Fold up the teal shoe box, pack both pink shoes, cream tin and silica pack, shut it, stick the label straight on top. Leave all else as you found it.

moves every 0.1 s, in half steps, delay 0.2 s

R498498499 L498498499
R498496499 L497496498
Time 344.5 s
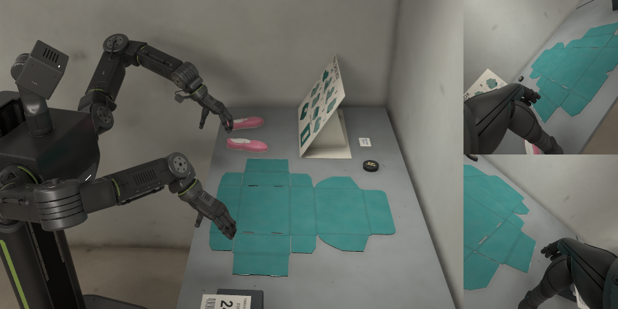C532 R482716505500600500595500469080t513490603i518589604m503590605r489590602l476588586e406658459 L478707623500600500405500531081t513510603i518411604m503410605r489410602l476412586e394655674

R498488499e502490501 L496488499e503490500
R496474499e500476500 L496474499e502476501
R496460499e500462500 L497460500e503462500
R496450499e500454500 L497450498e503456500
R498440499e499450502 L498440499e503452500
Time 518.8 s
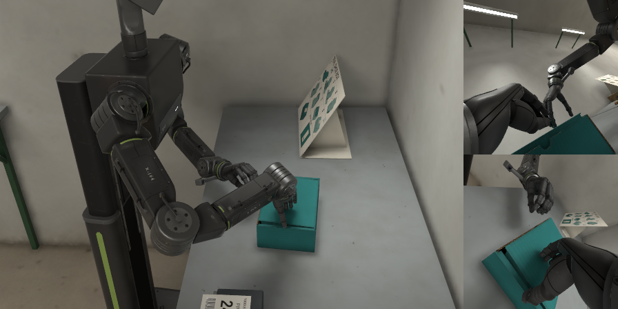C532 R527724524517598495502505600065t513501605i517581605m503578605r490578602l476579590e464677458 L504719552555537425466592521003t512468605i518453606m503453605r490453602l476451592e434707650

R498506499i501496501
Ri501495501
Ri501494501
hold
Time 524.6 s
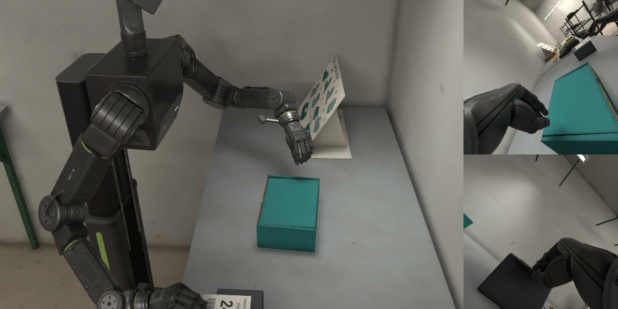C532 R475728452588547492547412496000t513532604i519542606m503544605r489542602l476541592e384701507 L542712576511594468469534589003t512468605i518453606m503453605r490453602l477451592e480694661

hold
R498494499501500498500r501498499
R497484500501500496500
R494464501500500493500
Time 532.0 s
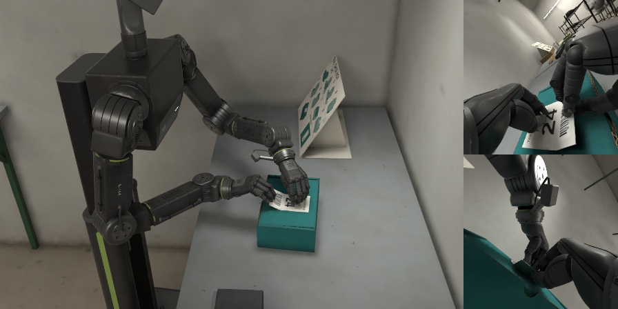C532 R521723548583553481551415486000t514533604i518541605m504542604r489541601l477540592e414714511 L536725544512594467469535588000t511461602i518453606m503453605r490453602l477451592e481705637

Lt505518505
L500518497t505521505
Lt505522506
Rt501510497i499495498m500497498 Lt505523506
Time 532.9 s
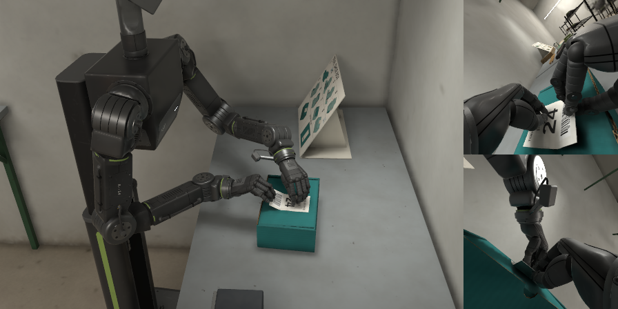C532 R521723548583553481551415486000t513531604i518540605m504542604r489541601l477540592e414714511 L536725544512594467469535588000t513461603i518452606m503453605r490453602l477451592e481705637

R494496501t500495500i500508501m500507501r500508500l500507500 Lt505531504
R492498501t500493500i500512501m500508501r500508500l501510500e498498493 Lt505531505
R490498500t500493500i500507500r500508501l500510500 Lt505532505
R489496501t500495499i500509500 Lt505532505
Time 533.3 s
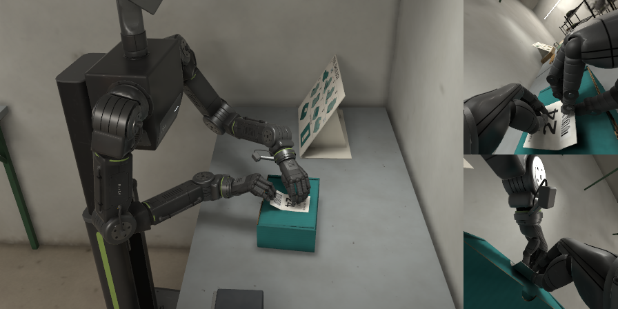C532 R521722548583553481551415486003t513528604i518542605m504546604r489545601l476544592e414714512 L536725544512594467469535588000t513463602i518453606m503453605r490453602l477451592e481705637

R489496501t499497499i500504499l500504500 Lt505533505
R486496502 Lt504533504
R486498502
R489498501t499502500m500501500
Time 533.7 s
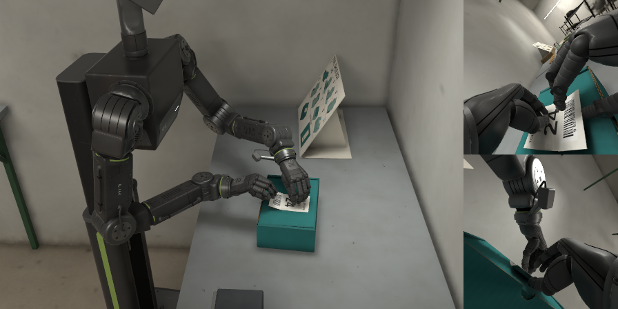C532 R520722548583553480551415486018t513521604i518552606m504552605r489552602l476554592e414714511 L536725544512594467469535588000t515464603i518453606m503453605r490453602l477451592e481705637

R494500501t500504501 Lt503533503
R496500499t500506501 Lt503533504
R496500499
R496500499 Lt503532504
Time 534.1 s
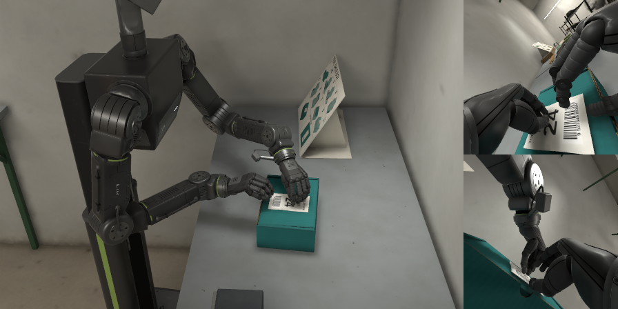C532 R518722548583553481551415486018t512522604i518553605m504553605r489553602l477555592e412713511 L536725544512594467469535588000t514465602i518453606m503453605r490453602l477451592e481705637

Lt503531504
hold
hold
Lt502530504
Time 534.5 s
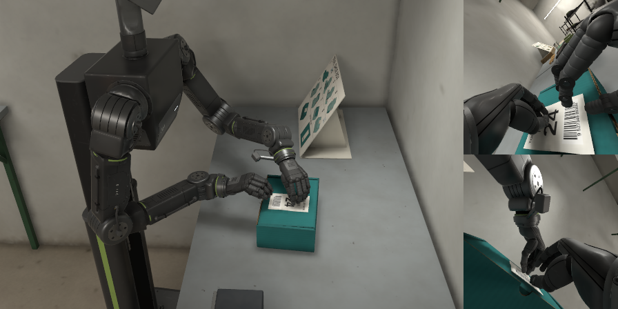C532 R517722548583553481551415486014t513526605i518553605m504553605r489553602l477555592e412713510 L536725544512594467469535588000t514465602i518453606m503453605r490453602l477451592e481705637

hold
R503500500
Lt502529505
hold
Lt502528505
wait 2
R497500500
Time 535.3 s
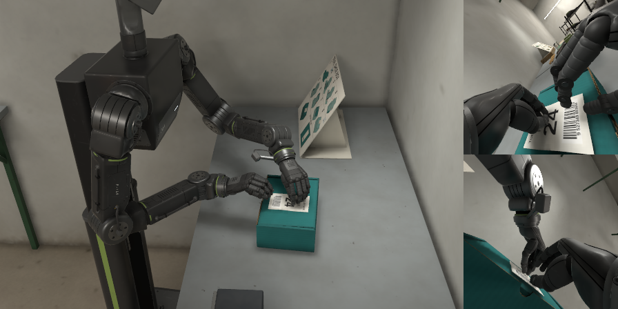C532 R518722548583553481551415486014t513526605i518553605m504553605r489553602l477555592e412713511 L536725544512594467469535588000t514464602i518453606m503453605r490453602l477451592e481705637

R492500501
R483500502 Lt502528505
R478498503 L494522501t502528504
R466496504 L486514502
R459496501 L475508503
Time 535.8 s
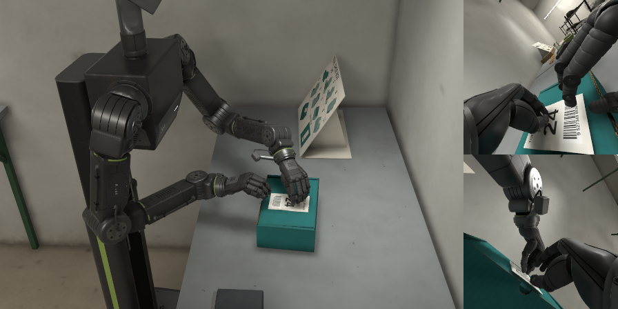C532 R516722549583553481551415486014t513526605i518553605m504553605r489553602l477555592e411713510 L536725544512594467469535588000t514464603i518453606m503453605r490453602l477451592e481705637

R452492483 L450506509
R450484459500500500500 L430508509
R458474427e458476430 L428510492t504524504
R469466406e465472415 L448510473t504519503
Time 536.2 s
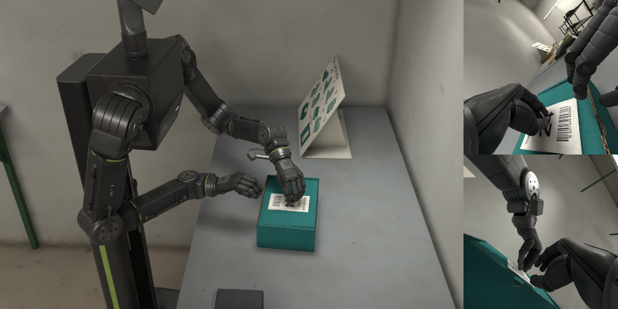C532 R509721548583553481551415486014t513526605i518553605m504553605r489553602l477555592e406712509 L531724544512594467468535588003t512469603i518453606m503453605r490453602l477451592e479706638

R479462393 L492512464502500501500t504515502
R485462395 L537516465t507510502
R492472426 L569518472t508504501
R499488462 L584522479t505496501
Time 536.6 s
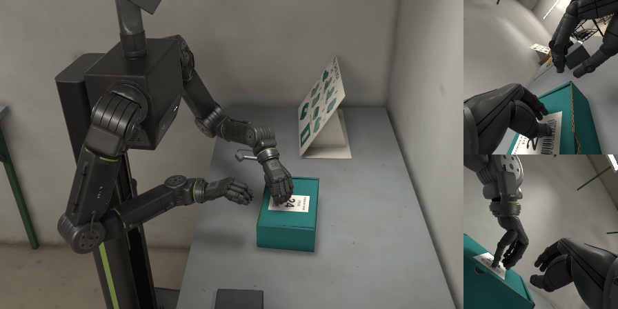C532 R502714532583553481551415486014t513526605i518553605m504553605r489553602l477555592e398707495 L525723541512594468468534588017t510483606i518453606m503453605r490453602l477451592e475708637

L590526488t500489500e539486475
L588526504t495485500
L564522534t493489499
L535516560t490495500
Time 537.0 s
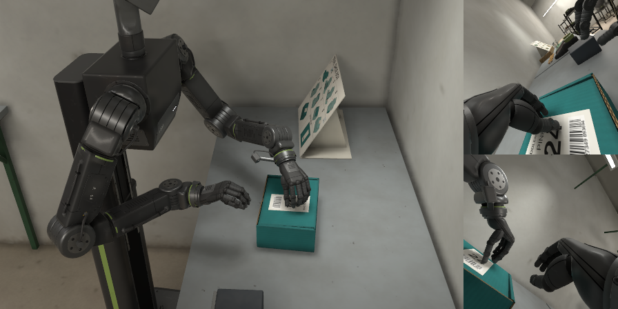C532 R501712525583553481551415486014t513526605i518553605m504553605r489553602l477555592e396703487 L538723538511595469468533589012t525477606i518453606m503453605r490453602l477451592e484705631

L494512564t488501501
L457506553t489506502
L429506536t488507502
L418504525t490509502
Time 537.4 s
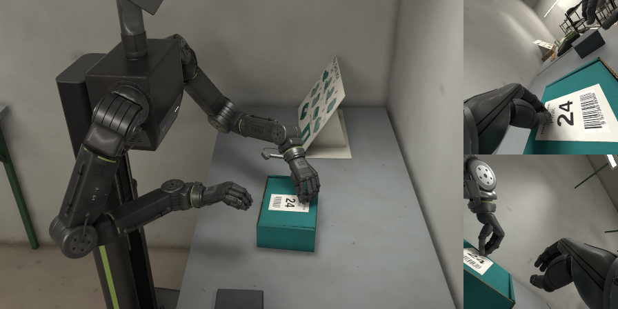C532 R502712524583553481551415486014t513526605i518553605m504553605r489553602l477555592e396703487 L542725546511594468468534588000t519461603i518452606m503453605r490453602l477451592e485703636

L413506519t493510502
L418502518t497511502
L441482518t499512502
L468464518t502511502
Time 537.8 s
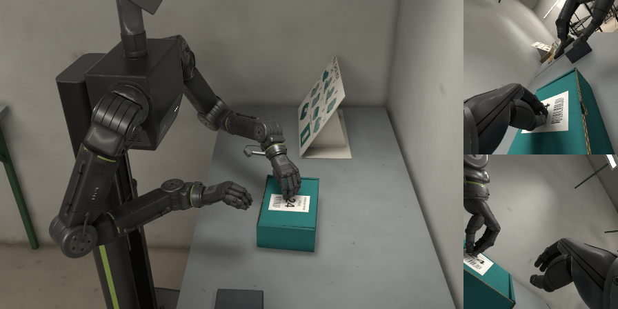C532 R502712524583553481551415486014t513526605i518553605m504553605r489553602l477555592e396703487 L529725551512594468468534588000t507463604i518453606m503453605r490453602l477451592e476705644

L487464513t504506501
Lt505497500
Lt504494499
hold
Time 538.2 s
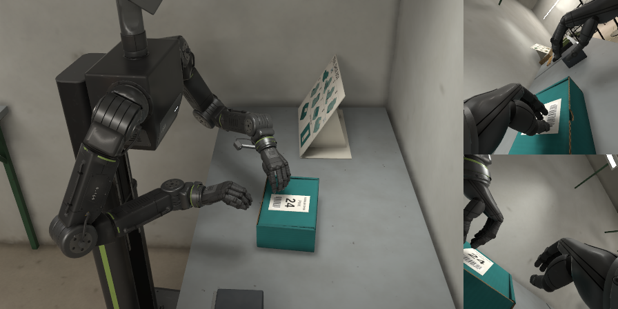C532 R502712525583553481551415486014t513526605i518553605m504553605r489553602l477555592e396703487 L523720554512594468468534588009t509474606i518453606m503453605r490453602l477451592e472705648

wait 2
R497500500
hold
R494500501
hold
R497500500
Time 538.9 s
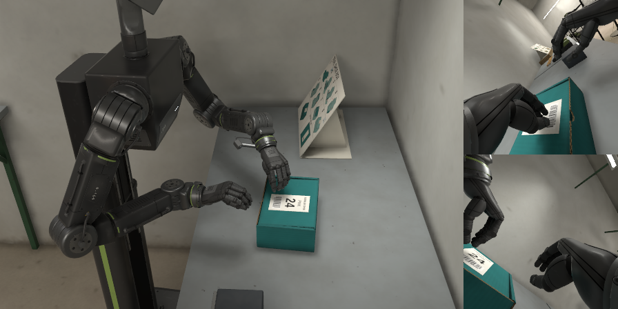C532 R502712525583553481551415486014t513526605i518553605m504553605r489553602l477555592e396703487 L523720554512594468468534589003t512468605i518453606m503453605r490453602l477451592e472704648

hold
hold
R489494461t500494500i500505500m500505500r500506500l500505500 L502484534t500505500i500495500m500495500r500494500l500495500
R481486423t500489500i500511500m500511500r500511500l500510500 L504470571t500511500i500489500m500489500r500490500l500490500e489472560
R476482393t500484500i500516500m500514500r500512500l500512500 L504460594t500516500i500484500m500488500r500485500l498486500e487456583
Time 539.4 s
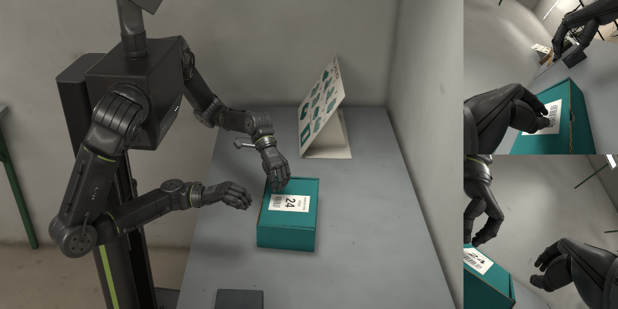C532 R502712524583553481551415486014t513526605i518553605m504553605r489553602l477555592e396703487 L523720554512594468468534589003t512468605i518453606m503453605r490453602l477451592e472704648

R474480387t500482500i500518500m500515500r500514501l500517499 L503458601t500518500i500482500m500486500r500483500l500484500
R474480387t500486500i500513500m500513500r500513500l500514499 L503458601t500519500i500482500m500485501r500482500l499482499
R474480387r500511500 L505458602t500515500i500486500m500484500r500485500l501487499
R475480388m500505500 L506458600m500488500
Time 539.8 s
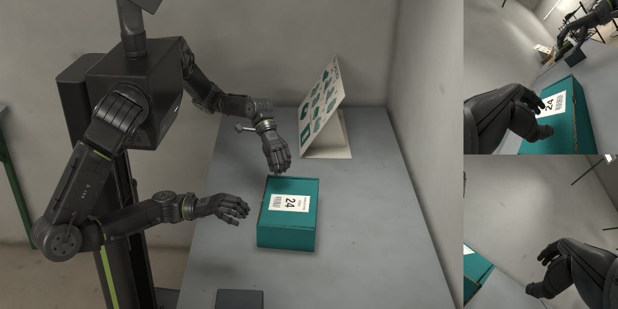C532 R497709506582553481552415486048t513509605i518571606m504569605r489568603l477571592e392692473 L524713570512594468468534588036t512485605i518435606m503439605r490436602l476434592e470698661

R478480395e517386412 L505460595
R485486428 L503472565l500498499
R492492464 L500486533
hold
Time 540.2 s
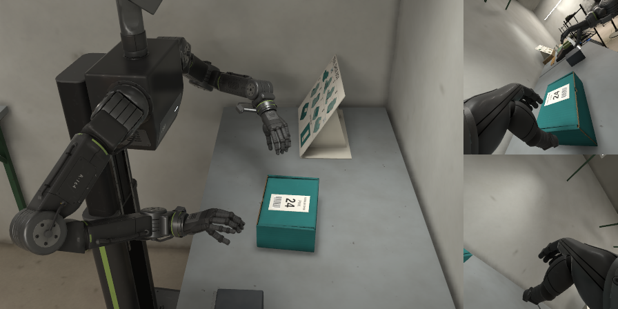C532 R493706487583553482552415486060t513503605i518575605m504576605r489576602l477577591e392673455 L525706587512594468468534588060t512497605i518424606m503425605r490424602l477424591e467683677

Ll500500501
Ll500500501
hold
hold
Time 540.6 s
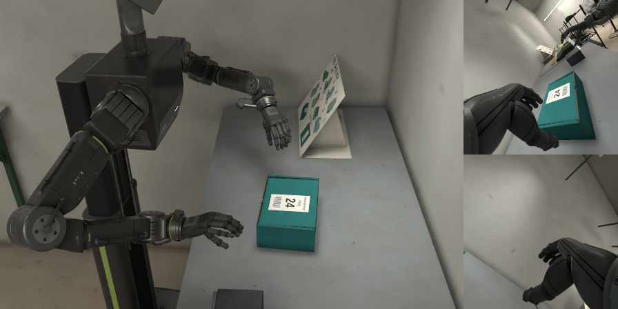C532 R493706484583553481551415486060t513503605i518575605m504576605r489576602l477577591e394667452 L525705590512594468468534589061t512498605i518424606m503425605r490424602l477422591e466679680

hold
hold
hold
hold
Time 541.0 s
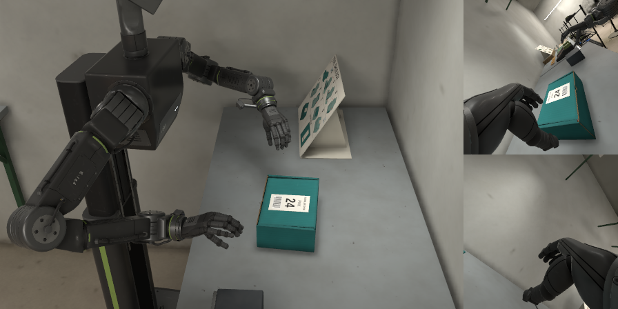C532 R493706484582553481551415486060t513503605i518575605m504576605r489576602l477577591e394668452 L525705590512594468468534589061t512498605i518424606m503425605r490424602l477423591e466679680

hold
hold
hold
hold
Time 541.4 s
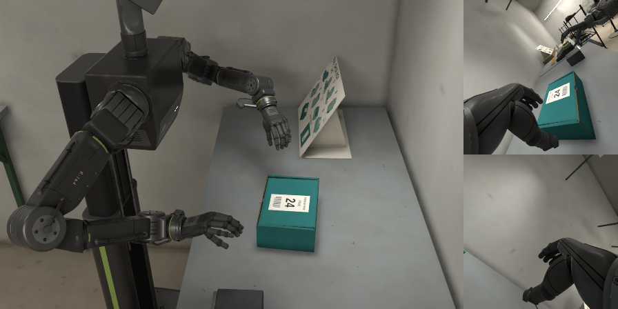C532 R493706484582553481551415486060t513503605i518575605m504576605r489576602l477577591e394668452 L525705590512594468468534589061t512498605i518424606m503425605r490424602l477423591e466679680

done
